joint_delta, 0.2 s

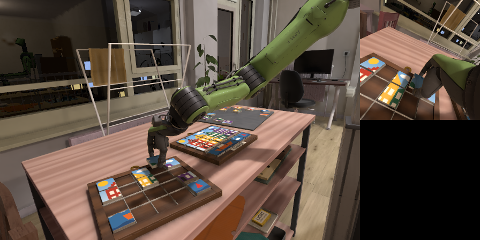R joints 4 44 84 -95 107, 394 -581 56, 10 -16 -98, -36 -93 12, 26, tips 15 19 124, 15 73 125, 6 45 63, -11 43 56. Torso joints 811. Base. Camera 780 -186 335, -76 -58 -29, -60 80 -5

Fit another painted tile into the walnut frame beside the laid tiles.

R498492480522503485t500511498i501489498m500500500r500500500 B500500500
